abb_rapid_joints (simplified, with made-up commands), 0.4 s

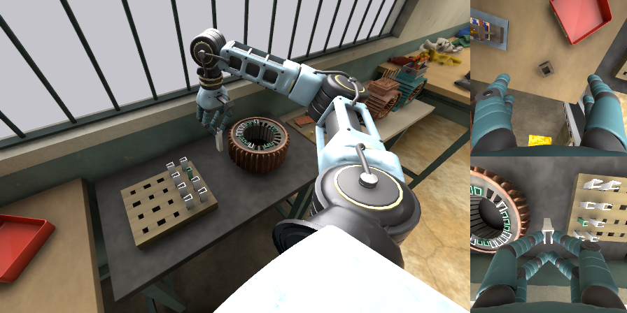R joints 80 71 -67 97 -92 103 127, 471 -383 215, 1 1 -100, 20 98 1, 10, tips 18 -14 130, 19 12 131, -19 6 130, -19 -6 130. L joints 120 52 -108 86 -72 97 -57, 511 294 287, 0 0 -100, 0 -100 0, 112, tips 19 66 131, 19 -66 131, -19 -66 131, -19 66 131. Torso joints 646. Base. Head -49 46. Camera 107 -61 586, 45 -52 -72, -75 -66 0
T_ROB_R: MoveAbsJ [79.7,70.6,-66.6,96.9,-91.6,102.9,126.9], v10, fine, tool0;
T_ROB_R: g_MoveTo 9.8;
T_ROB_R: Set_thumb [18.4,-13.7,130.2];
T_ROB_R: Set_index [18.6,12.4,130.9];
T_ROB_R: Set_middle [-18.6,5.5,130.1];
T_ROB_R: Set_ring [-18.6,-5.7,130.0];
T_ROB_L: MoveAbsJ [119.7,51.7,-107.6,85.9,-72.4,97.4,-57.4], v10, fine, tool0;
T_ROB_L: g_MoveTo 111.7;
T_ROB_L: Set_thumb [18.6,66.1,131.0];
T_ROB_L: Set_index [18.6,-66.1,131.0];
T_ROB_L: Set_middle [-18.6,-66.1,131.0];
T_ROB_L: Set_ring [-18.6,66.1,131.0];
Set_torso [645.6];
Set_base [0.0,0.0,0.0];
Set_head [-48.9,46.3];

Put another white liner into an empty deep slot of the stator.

T_ROB_R: MoveAbsJ [75.6,90.4,-65.3,98.7,-87.7,98.9,151.3], v300, fine, tool0;
T_ROB_R: g_MoveTo 0.0;
T_ROB_R: Set_thumb [18.4,-5.8,127.4];
T_ROB_R: Set_index [18.6,-2.2,124.9];
T_ROB_R: Set_middle [-18.6,-6.5,123.9];
T_ROB_R: Set_ring [-18.6,6.2,123.8];
T_ROB_L: MoveAbsJ [119.6,51.6,-107.6,85.8,-72.4,97.3,-57.4], v10, fine, tool0;
Set_base [0.1,0.1,0.0];
Set_head [-48.7,46.3];
